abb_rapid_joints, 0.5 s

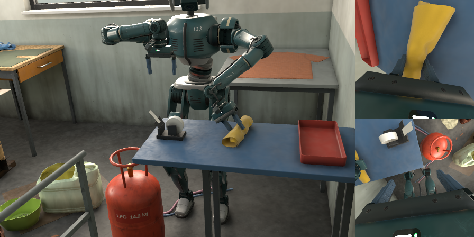R joints 101 20 -82 98 -78 100 -101, 415 -31 268, 0 0 -100, 0 -100 0, 110. L joints 93 38 -125 95 67 -87 57, 475 330 31, 7 59 -80, -9 -80 -60, 42. Torso joints 423. Base. Camera 1978 623 769, -86 -33 -40, -33 94 -7
T_ROB_R: MoveAbsJ [101.2,20.1,-82.1,97.7,-77.8,100.1,-100.7], vmax, fine, tool0;
T_ROB_R: g_MoveTo 110.0;
T_ROB_L: MoveAbsJ [93.4,37.8,-125.0,95.3,67.0,-86.9,57.4], vmax, fine, tool0;
T_ROB_L: g_MoveTo 42.2;
Set_torso [422.9];
Set_base [0.0,0.0,0.0];

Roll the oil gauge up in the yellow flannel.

T_ROB_R: MoveAbsJ [101.2,20.1,-82.1,97.7,-77.8,100.1,-100.6], vmax, fine, tool0;
T_ROB_L: MoveAbsJ [95.0,40.7,-123.5,96.9,68.7,-86.0,55.0], vmax, fine, tool0;
T_ROB_L: g_MoveTo 80.4;
Set_base [0.1,-0.2,0.0];
